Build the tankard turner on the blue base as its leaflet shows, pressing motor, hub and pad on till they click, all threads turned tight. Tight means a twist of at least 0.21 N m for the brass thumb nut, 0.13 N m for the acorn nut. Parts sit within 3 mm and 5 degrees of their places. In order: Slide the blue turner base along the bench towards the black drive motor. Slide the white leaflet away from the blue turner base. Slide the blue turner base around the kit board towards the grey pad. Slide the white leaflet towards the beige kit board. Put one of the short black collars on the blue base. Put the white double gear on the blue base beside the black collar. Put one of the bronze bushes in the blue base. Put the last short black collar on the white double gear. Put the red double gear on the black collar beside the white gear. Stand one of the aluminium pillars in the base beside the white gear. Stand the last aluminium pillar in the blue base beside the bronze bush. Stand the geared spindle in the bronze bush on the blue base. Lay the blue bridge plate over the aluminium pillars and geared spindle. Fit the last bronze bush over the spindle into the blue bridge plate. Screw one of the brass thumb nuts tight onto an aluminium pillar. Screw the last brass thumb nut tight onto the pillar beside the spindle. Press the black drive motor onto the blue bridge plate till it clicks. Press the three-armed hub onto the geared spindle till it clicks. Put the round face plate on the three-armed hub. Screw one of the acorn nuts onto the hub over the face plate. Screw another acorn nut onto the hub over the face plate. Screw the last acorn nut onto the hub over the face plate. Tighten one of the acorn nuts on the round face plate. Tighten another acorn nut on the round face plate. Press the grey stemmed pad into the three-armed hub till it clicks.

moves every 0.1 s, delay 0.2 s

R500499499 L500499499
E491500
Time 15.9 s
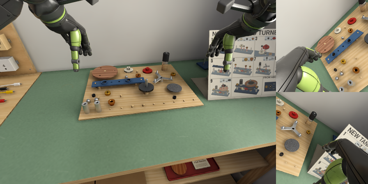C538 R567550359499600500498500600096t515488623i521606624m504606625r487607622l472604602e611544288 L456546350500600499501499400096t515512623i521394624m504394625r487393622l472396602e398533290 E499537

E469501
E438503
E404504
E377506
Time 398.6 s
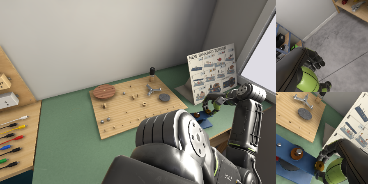C540 R588629365499600500474499596020t515528624i524562625m507564625r490543556l478542551e569614284 L408580120500600500590500543041t515481624i521425625m504425625r487425621l472424609e479582104 E430540

hold
hold
hold
hold
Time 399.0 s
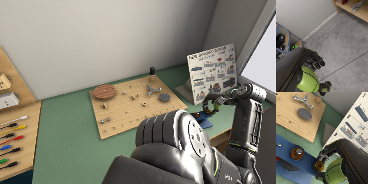C540 R588629365499600500474499596020t515528624i524563625m507564625r490543556l478542551e569614284 L408579120500600500590500543041t515481624i521425625m504425625r487425621l472424609e479582104 E430540

R500499501500514500500
R500499501500528500500
R499499500501534500500
R499499500501534500500e482515501
R500499501500522500500
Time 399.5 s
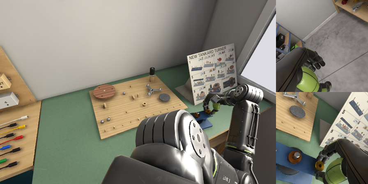C540 R588629365499600500500500600020t515528624i524563625m507564625r490543556l478542551e565618282 L408579120500600500590500543041t515481624i521425625m504425625r487425621l472424609e479582104 E430540

hold
hold
Rt503514496i498492498m499493498
R499499501t502510498i499494499m499495499
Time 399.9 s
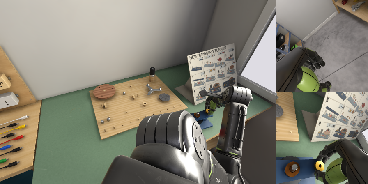C540 R589629365499600501526499597020t514528624i524563625m507564625r490543556l478542551e562620283 L408579120500600500590500543041t515481624i521425625m504425625r487425621l472424609e479582104 E430540

R495499507t501504499i500498499m500498499
R492500514t499499500i500501500m501501500
R493500518t500498500i500505500m501505500
R497500518t501500499i500507500m500506500
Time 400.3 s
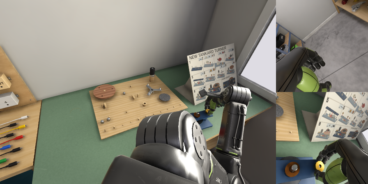C540 R588629367499600501526499597022t513525625i524561625m506563625r490543556l478542551e561620285 L408579120499600500590500543041t515481624i521425625m504425625r487425621l472424609e479582104 E430540

R502500517i500504500
R507500514t499508499m500502500
R512500509t497511498
R514500504t494512498
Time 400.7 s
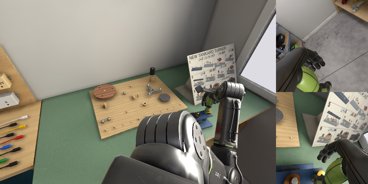C540 R587629373498600501526500597038t518515625i524567625m507569625r490543556l478542551e563619290 L408579120500600500590500543041t515481624i521425625m504425625r487425621l472424609e480582104 E430540

R515500498t490511498
R515500493t488509499
R511500488t485501500
R503501486t489495500
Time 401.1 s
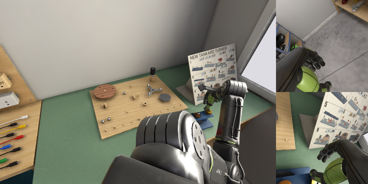C541 R592629374499600501526499597022t521531622i524568625m507569625r490543556l478542551e565618289 L409579120500600500590500543041t515481624i521425625m504425625r487425621l472424609e480582103 E430540

R496499488t493493501
R491499490t501494501i500501500r500499502l500499501
R488500495t505496502i500502500l500500503
R487500499t507497501r500497503l501498504
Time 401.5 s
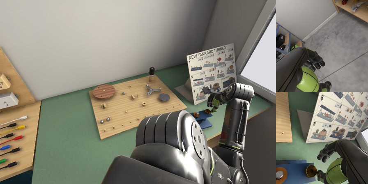C540 R593629369499600501526499597026t508528623i524568625m507569625r490543556l478542551e563619285 L408579120499600500590501543041t515481624i521425625m504425625r487425621l472424609e479582104 E430540

R487500504t508499501r500498503
R488500508t509500501r500500502
R491500513t509503500r500500501
R495500515t507506500r500501501
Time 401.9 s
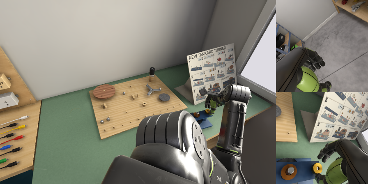C540 R588629368499600501526499597035t511519624i524569625m507569625r490540560l478540555e562620285 L408579120500600500590500543041t515481624i521425625m504425625r487425621l472424609e479582104 E430540

R502500515t503508499
R507500512t500507499
R511500507t497506499r500500501
R513499502t495504499
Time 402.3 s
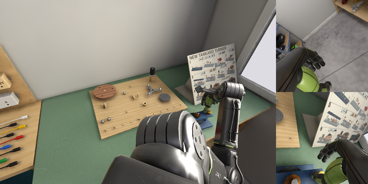C540 R588629373499600501526499597031t521523625i524569625m507569625r490541561l478540555e563619289 L408579120500600500590500543041t515481624i521425625m504425625r487425621l472424609e479582104 E430540

R513499497t492502500
R511499493t490498500
R507501489t491494501
R502501487t493491501e496503492
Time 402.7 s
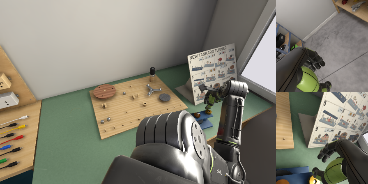C540 R592629373499600501526499597022t519532623i524569625m507569625r490541561l478540555e565617289 L409579120500600500590500543041t515481624i521425625m504425625r487425621l472424609e479582103 E430540

R496500486t495488502
R491500488t498487502
R488501492t501488502
R486500498t504493501
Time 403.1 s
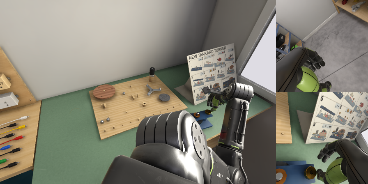C540 R593629369499600501526499597027t509528623i524569625m507569625r490541561l478540555e563619285 L408579120499600500590501543041t515481624i521425625m504425625r487425621l472424609e479582103 E430540

R487500503t504497501
R489500508t504500500
R493500511t504503500
R497499513t503505500
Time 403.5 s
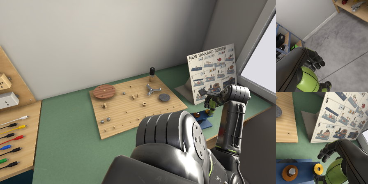C540 R588630368499600501526499597037t512517625i524569625m507569625r490541561l478540555e561620285 L408580120500600500590500543041t515481624i521425625m504425625r487425621l472424609e479582104 E430540

R502500513t502508500
R507500512t500510499
R511500508t497512499
R514500504t494511498
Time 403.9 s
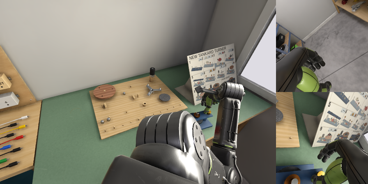C540 R587630373498600501526500597039t519515625i524569625m507569625r490541561l478540555e562619289 L408580120500600500590500543041t515481624i521425625m504425625r487425621l472424609e480582104 E430540

R515500498t491510498
R515500493
R510500488t488500500
R504501486t491495501
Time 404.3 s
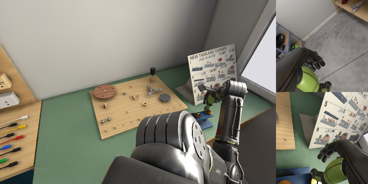C541 R592629374498600501526499597022t520532623i524570625m507569625r490541561l478540555e565618289 L409579120500600500590500543041t515481624i521425625m504425625r487425621l472424609e480582103 E430540

R497500486t493492501
R492500489t497491501
R488499494t500492501
R487500498t503494501
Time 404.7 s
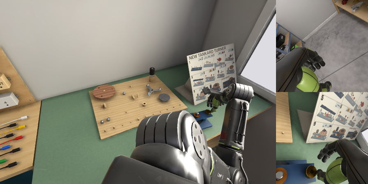C540 R593630369499600501526499597026t509529623i524570625m507569625r490541561l478540555e563619285 L408580120499600500590501543041t515481624i521425625m504425625r487425621l472424609e479582104 E430540

R491500500t505496501
Rt507499501
Rt506501501
Rt505503500
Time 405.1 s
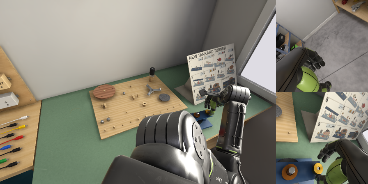C540 R589630367499600501526499597034t510520624i524570625m507569625r490541561l478540555e562620284 L408580120500600500590500543041t515481624i521425625m504425625r487425621l472424609e479582104 E430540

Rt504504500
Rt503505500
R497500503
R493500507t501506499
R492500511
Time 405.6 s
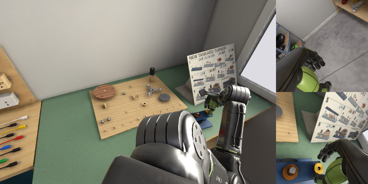C540 R589630367499600501526499597034t516520625i524570625m507569625r490541561l478540555e562620284 L408580120500600500590500543041t515481624i521425625m504425625r487425621l472424609e479582104 E430540

R495499514t501508498
R499500515t501510498
R505500514t499511498
R510500510t497510498
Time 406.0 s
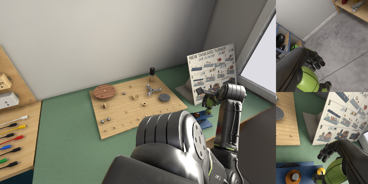C540 R587630371499600501525499597035t518519625i524570625m507569625r490541561l478540555e562620288 L408580120500600500590500543041t515481624i521425625m504425625r487425621l472424609e479582104 E430540

R513500505t495507499
R514500500t493503500
R512500495t493499500
R508500491t495496501
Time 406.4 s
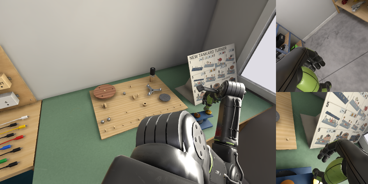C540 R591630374499600501526499597023t518531623i524570625m507569625r490541561l478540555e564618289 L409579120500600500590500543041t515481624i521425625m504425625r487425621l472424609e480582103 E430540

R503500489t497494501
R498499488t498492502e496504492
R494500488t500490502
R490500492t502489502
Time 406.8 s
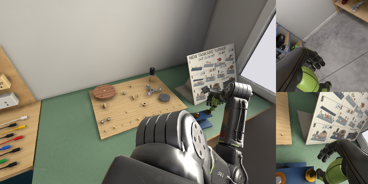C540 R593630371499600501526499597022t511533622i524570625m507569625r490541561l478540555e564618286 L408579120499600500590501543041t515481624i521425625m504425625r487425621l472424609e479582104 E430540

R486500496t505490501
R485500501t506495501
R487500506t506499500
R491500510t504502500
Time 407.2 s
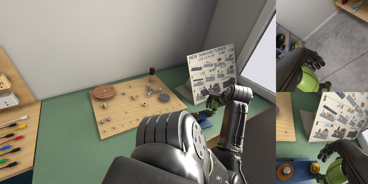C540 R590630367499600501526499597035t511519624i524570625m507569625r490541561l478540555e561620285 L408580120500600500590500543041t515481624i521425625m504425625r487425621l472424609e479582104 E430540

R495500513t503504500
R500500513t502506500
R505500512t500507500
R509500510t498509499
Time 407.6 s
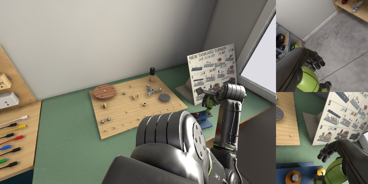C540 R587630371499600501525499597038t517516625i524570625m507569625r490541561l478540555e562620288 L408580120500600500590500543041t515481624i521425625m504425625r487425621l472424609e479582104 E430540

R512500506t495508499
R514499500t492508498
R515499495t489506499
R512499490t487500499
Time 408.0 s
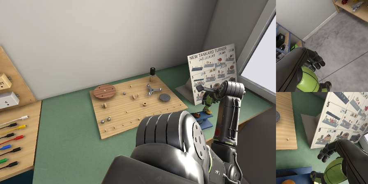C540 R590630374498600501526499597029t524525624i524570625m507569625r490541561l478540555e564619290 L409580120500600500590500543041t515481624i521425625m504425625r487425621l472424609e480582104 E430540

R507500486t490495500
R500500486t493492501
R494500487t495490502
R490500491t499492502
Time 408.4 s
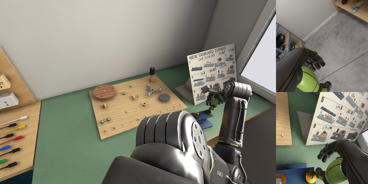C540 R593630371499600501526499597023t511531622i524570625m507569625r490541561l478540555e564618286 L408579120499600500590501543041t515481624i521425625m504425625r487425621l472424609e479582103 E430540

R488500496t502494501
R487500501t504496501
R488500506t506499500
R491500510t506501500
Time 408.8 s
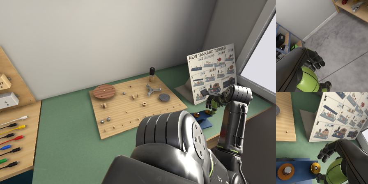C540 R590630367499600501526499597033t508521624i524570625m507569625r490541561l478540555e562620284 L408580120500600500590500543041t515481624i521425625m504425625r487425621l472424609e479582104 E430540

R495499513t506505500
R499500514t504507500
R504500514t503510499
R509500511t500512499
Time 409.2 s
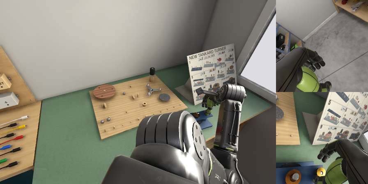C540 R587630371499600501525500597040t515515625i524570625m507569625r490541561l478540555e562620288 L408580120500600500590500543041t515481624i521425625m504425625r487425621l472424609e479582104 E430540

R513500507t497513498
R515499501t494510498
R516499495t491507499
R512500491t490500500e501500495
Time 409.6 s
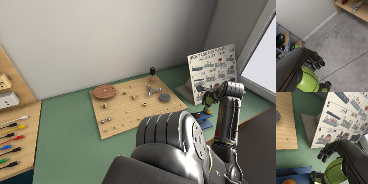C540 R590630374498600501526499597027t523527624i524570625m507569625r490541561l478540555e564618289 L409580120500600500590500543041t515481624i521425625m504425625r487425621l472424609e480582103 E430540

R505501488t493496501e498503493
R498500488t495493501
R494499489t498492501
R490500489t501490502
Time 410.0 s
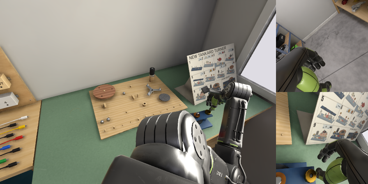C540 R593630370499600501526499597022t511532623i524570625m507569625r490541561l478540555e563619287 L408579120499600500590501543041t515481624i521425625m504425625r487425621l472424609e479582104 E430540

R485500490t504491502
R486500492t506494501
Rt505498500
Rt503501500m499501500r500500502l500500502
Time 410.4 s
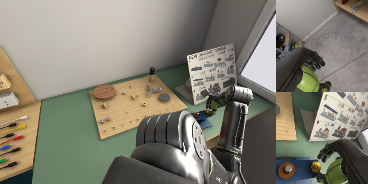C540 R589630366499600501525499597032t511523624i524570625m507569625r490541561l478540555e561621283 L408579120500600500590500543041t515481624i521425625m504425625r487425621l472424609e479582104 E430540

Rt501502500
Rt500502500r500500502
Rr500500502l500500502
R498499502t500501500r500500502
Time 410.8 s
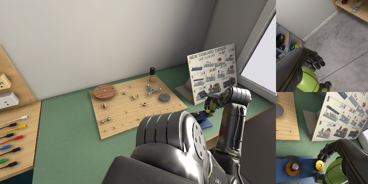C540 R589630365499600501526499597032t515523624i524570625m506570625r490541563l478540557e561621283 L408579120500600500590500543041t515481624i521425625m504425625r487425621l472424609e479582104 E430540

R495499507r500500502
R492500513
R494500516l501499501
R499499516
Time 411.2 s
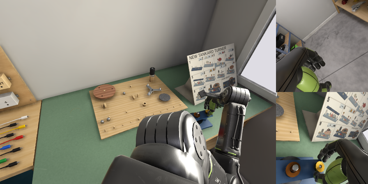C540 R587630367499600501525499597032t515523624i524570625m506570625r490541565l478540559e561621285 L408579120500600500590500543041t515481624i521425625m504425625r487425621l472424609e479582104 E430540

R503499515t500505499
R507500513t499508499
R512500509t496509499
R515500503t494509499
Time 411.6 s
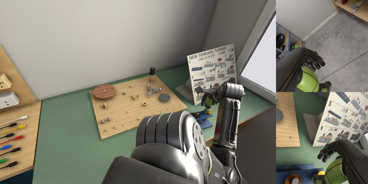C540 R587630373498600501526500597037t519518625i524570625m506570625r490540566l479539560e562620289 L408580120500600500590500543041t515481624i521425625m504425625r487425621l472424609e480582104 E430540

R515499497t490507499
R514499492t488503499
R509500488t490497500
R503501486t493493501
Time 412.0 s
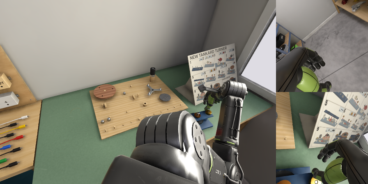C541 R592630374498600501526499597023t518532623i524570625m506570625r490540566l479539560e564618289 L409579120500600500590501543041t515481624i521425625m504425625r487425621l472424609e480582103 E430540

R496499488t497492501
R492499490t500493501
R488500490t502495501
R486500490t504496501
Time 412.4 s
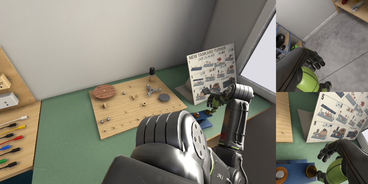C540 R593630369499600501526499597028t509526623i524570625m506570625r490540566l479539560e563619285 L408579120500600500590500543041t515481624i521425625m504425625r487425621l472424609e479582104 E430540

R490500494t505498501
Rt504501500
hold
hold
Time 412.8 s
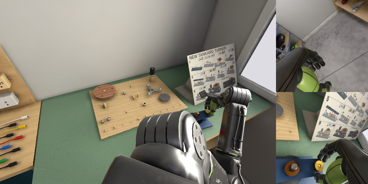C540 R589630365499600501526499597033t513522625i524570625m506570625r490540566l479539560e561621282 L408579120500600500590500543041t515481624i521425625m504425625r487425621l472424609e479582104 E430540

hold
R495499508
R492499514
R493500516e498501514
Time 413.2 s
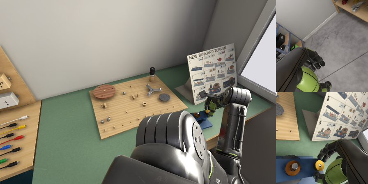C540 R588630365499600501526499597032t514523624i524570625m506570625r490540566l479539560e561621283 L408579120500600500590500543041t515481624i521425625m504425625r487425621l472424609e479582104 E430540

R498500516t501503500
R503499515
R507500513t499509499
R511500509t497510498
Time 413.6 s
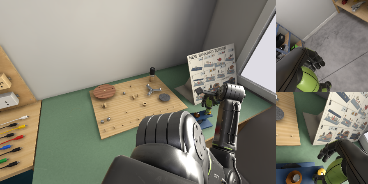C540 R587630372498600501525500597038t517517625i524570625m506570625r490540566l479539560e562620289 L408580120500600500590500543041t515481624i521425625m504425625r487425621l472424609e479582104 E430540

R514500504t494509498
R515499498t491509498
R514499493t488504499
R509500488t490498500
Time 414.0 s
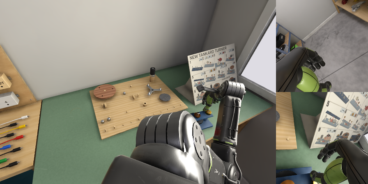C540 R591630374498600501526499597026t522529623i524570625m506570625r490540566l479539560e564619290 L409579120500600500590500543041t515481624i521425625m504425625r487425621l472424609e480582103 E430540

R503500487t494495501
R496499488t498494501
R492500490t503494501
R488500490t505494501
